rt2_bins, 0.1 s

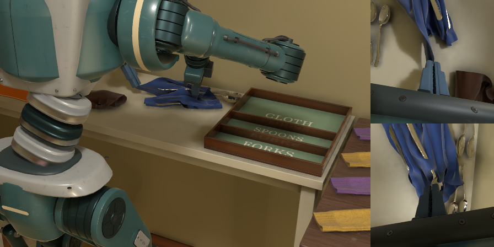R 497 -129 54, 39 15 -91, 90 12 41, 3. L 493 64 45, 1 -48 -88, -97 22 -14, 2. Base. Camera -886 -650 719, 82 33 -46, 38 -93 1

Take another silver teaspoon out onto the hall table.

0 127 124 129 128 128 123 247 128 128 128 128 128 128 249 128 128 128
